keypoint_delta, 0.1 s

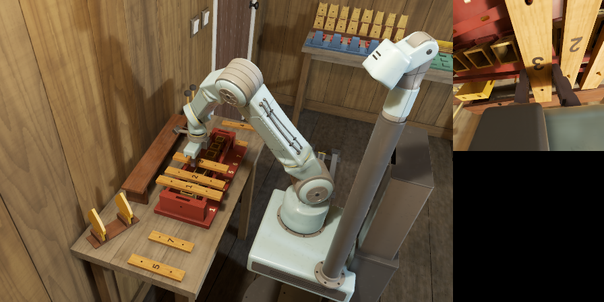R -65 845 1024, 0 100 1, -32 1 -95, 33. Base. Camera 979, 3 62 78, 100 -5 0

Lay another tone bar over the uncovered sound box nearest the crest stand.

R500503499498500493503500508 B500500500
